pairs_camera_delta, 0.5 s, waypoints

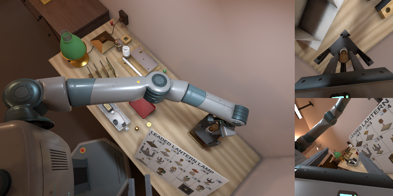R -33 361 819, -8 -95 30, 48 23 85, 128. L 345 157 964, -3 34 94, -13 -93 34, 46. Base. Camera 1927, 3 -35 -94

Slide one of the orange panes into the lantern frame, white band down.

R: position x=+0 y=+0 z=+0 rotation rx=-0.3 ry=+0.5 rz=-0.4 | L: position x=+3 y=-31 z=-84 rotation rx=+0.9 ry=-11.7 rz=-32.1 | base forward=+0 left=+0 turn_left=+0.0
